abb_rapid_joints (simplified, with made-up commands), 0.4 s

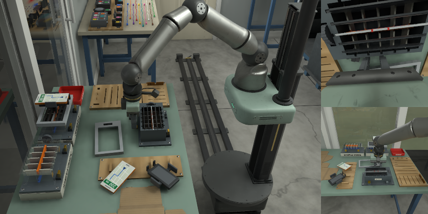R joints -8 49 29 79 -26 58 -136, 593 270 877, 0 0 -100, 2 100 0, 27. Torso joints 487. Base. Camera 571 1276 1674, -7 -81 -58, -100 8 1
MoveAbsJ [-8.2,49.3,29.4,79.1,-25.9,58.4,-136.1], v10, fine, tool0;
g_MoveTo 27.2;
Set_torso [486.6];
Set_base [0.0,0.0,0.0];

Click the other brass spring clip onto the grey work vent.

MoveAbsJ [-8.4,50.5,29.0,79.4,-26.5,56.9,-135.7], v40, fine, tool0;
